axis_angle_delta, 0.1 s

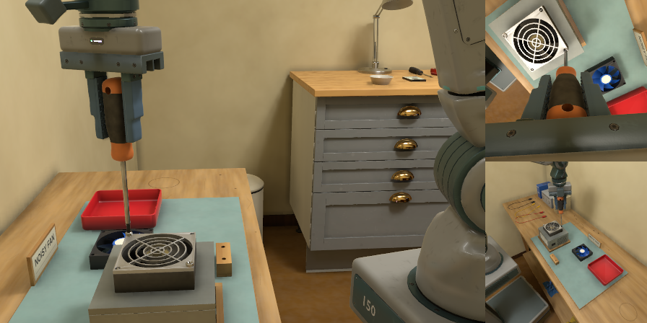R 493 -142 270, 0 -2 -100, 79 -62 1, 32. Camera 504 438 408, -27 -91 -30, -96 28 0

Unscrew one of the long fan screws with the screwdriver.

position: -0.2 0.1 -0.2; rotation: 0.00 0.02 1.00 29.6; gripper: 2.2
